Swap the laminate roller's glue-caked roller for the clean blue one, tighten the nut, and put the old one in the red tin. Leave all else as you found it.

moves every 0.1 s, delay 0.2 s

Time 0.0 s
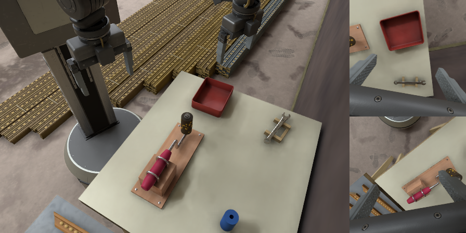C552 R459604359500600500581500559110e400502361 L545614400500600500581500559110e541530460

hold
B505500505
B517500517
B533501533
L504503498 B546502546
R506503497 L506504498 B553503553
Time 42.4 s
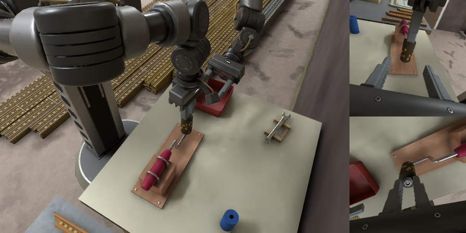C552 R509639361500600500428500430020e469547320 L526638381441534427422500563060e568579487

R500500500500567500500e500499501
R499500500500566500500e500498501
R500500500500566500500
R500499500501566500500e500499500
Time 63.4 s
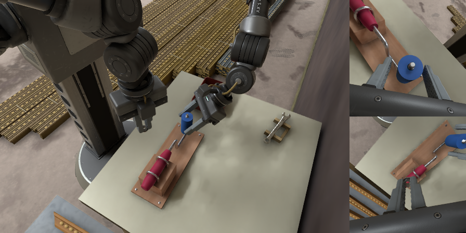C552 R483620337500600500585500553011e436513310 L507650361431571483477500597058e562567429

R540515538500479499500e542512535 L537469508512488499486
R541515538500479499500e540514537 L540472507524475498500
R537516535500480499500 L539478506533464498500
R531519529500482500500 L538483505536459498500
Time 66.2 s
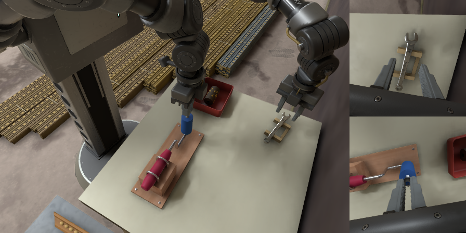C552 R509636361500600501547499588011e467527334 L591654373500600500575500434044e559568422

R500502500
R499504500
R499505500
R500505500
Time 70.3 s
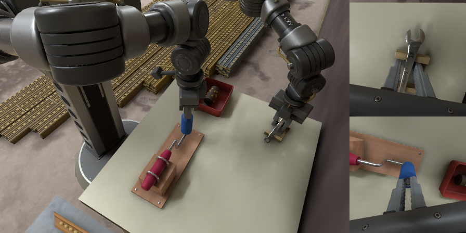C552 R509639361500600500508500600011e470548320 L589667371500600500574500433025e558577419

hold
R500502500500500500510 L500500500500500500475
R500502500500500500509
hold
hold
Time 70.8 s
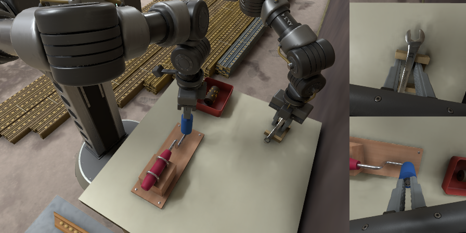C552 R509639361500600500512500599011e470548320 L589667371500600500574500433025e558577419

hold
hold
hold
hold
R500499500500487500500
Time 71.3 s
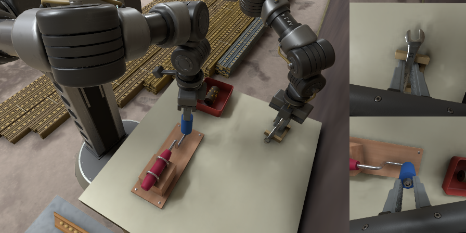C552 R509639361500600500512500599020e470548320 L589667371500600500574500433012e558577419

R500499500500464500500e499491503
R500499500500444500500 L499494500
R500500500500435500500e498485506 L499483500
R500500500500434500500 L495470500500505500500
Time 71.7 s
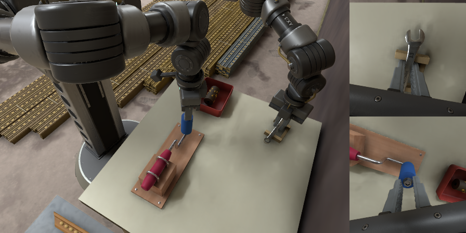C552 R509639361500600500484500599020e470547321 L589667371500600500574500433012e558577419

R500499500500434500500 L487459500500514500500
R500499500500434500500e498485508 L476457500500524500500
R499499500500434500500 L469462500500532500500e504463516
R499499500500433500500 L464468500500537501500e501466512
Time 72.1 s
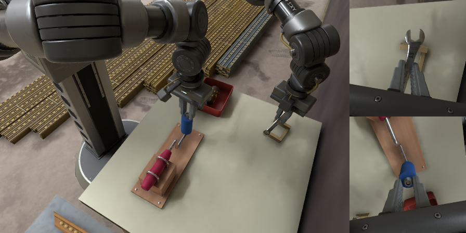C552 R510639361500600500414500552020e469542323 L586656371500600500566500425012e559570422

R500499500500434499500 L463472501501538501500
R500500500500434499500 L463473500500538501500
R500500500500433500500e499487511 L464473499500537500500
R499500500500434500500 L470476500500531500500
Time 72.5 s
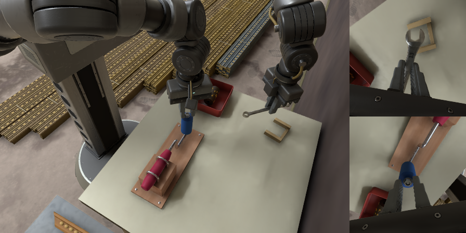C552 R509639361500600500405500467020e469536327 L573644371500600500524500403012e560557427

R500500500500434500500 L476481500500524500500
R500500500500434500500e499495505 L486489500500515501500
R501500500500434499500e500498503 L493495499
R501500500500434499500e500500499
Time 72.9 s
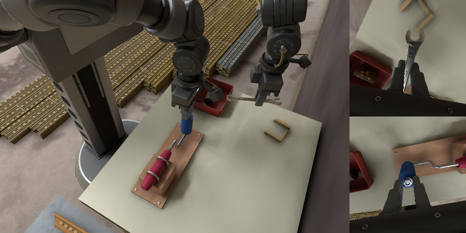C552 R509639361500600500464500407020e468532331 L562635371500600500486500401012e559548429

R500500500500434500500e500502497 L500500500500500500500
R499500500500434500500
R499500500500434500500e500501499
R500499500500434500500e500499501
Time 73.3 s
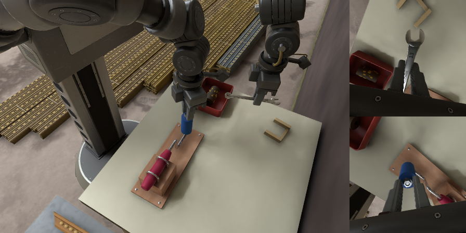C552 R509639361500600500549500413020e468532331 L561635370500600500482500402012e558547429

R500500500500434500500e500502498
R500500500500433500500e500499501
R500500500500434499500e500501499
R500500500500447500500e500501499
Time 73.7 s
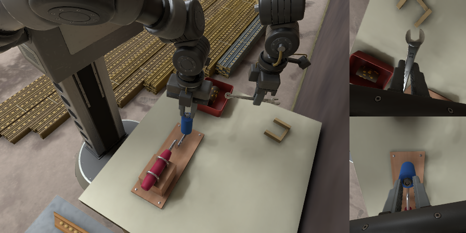C552 R510639361500600500598500481020e468532331 L561635371500600500482500402012e558547429

R499500500500470500500
R499500500500489500480
hold
R500499500
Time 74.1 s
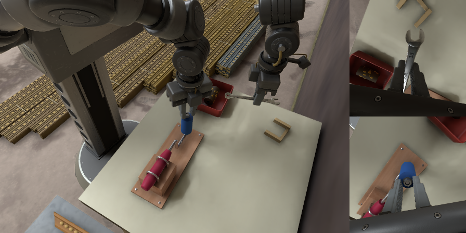C552 R509639361500600500592500539020e468532331 L561635371500600500482500402012e558547429

hold
hold
hold
R500499500500513500500
R500499500500536500500
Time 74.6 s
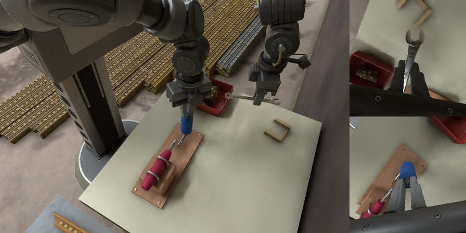C552 R509639361500600500592500540011e468532331 L561635371500600500482500402012e558547429

R500499500500555500500
R500499500500564500500
R500499500500565500500
R500499500500566500500
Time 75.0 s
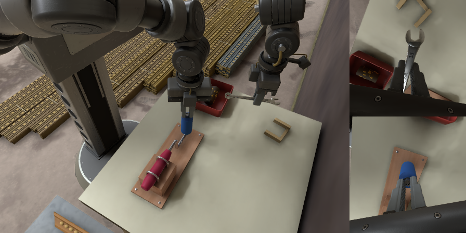C552 R509639361500600500600500492011e468534329 L561635370500600500482500402012e558547429

R501499500500566500500
R501499500500566500500e501512492
R501499500500565500500
R501499500500565499500
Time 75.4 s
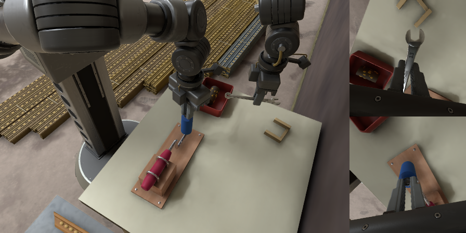C552 R509639361499600500559500419011e469540324 L561635371500600500482500402012e558547429

R501500500500566500500
R501500500500565500500e501511494
R501500500500566500500
R501500500500565499500e500504498
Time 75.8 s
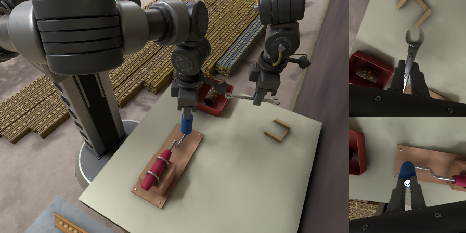C552 R509639361499600500477500403011e469545322 L561635371500600500482500402012e558547429

R501500500500565499500e499501498
R501500500500565500500
R501500500500565500500e500499500
R501500499500565500500
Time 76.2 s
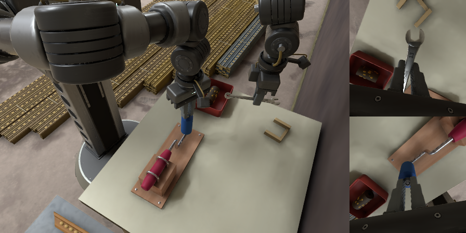C552 R509639361500600500411500453011e470547320 L561635371500600500482500402012e558547429

R501500499500565499500e499495501
R500500499500566500500e499498500
R500500499500565500500e499499499
R500500499500565500500e500500500
